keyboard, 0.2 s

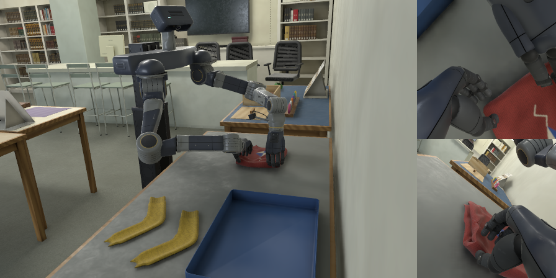R 111 551 1346, 15 89 43, 29 -45 84, 27, tips 15 27 124, 21 69 126, 4 69 125, -13 64 121, -28 66 110. L 247 551 1300, 15 89 43, 29 -45 84, 32, tips 15 -23 124, 21 -70 125, 4 -70 126, -13 -71 122, -28 -73 109. Base. Camera 599, -2 32 95, 100 5 0

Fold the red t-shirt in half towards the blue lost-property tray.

R> a1 r21 s1 k3 j1 z5 thumb 0 -4 1 index 0 1 0 middle 0 1 1 ring 0 7 0 little 0 7 0 L> a1 r22 s1 k3 j1 x1
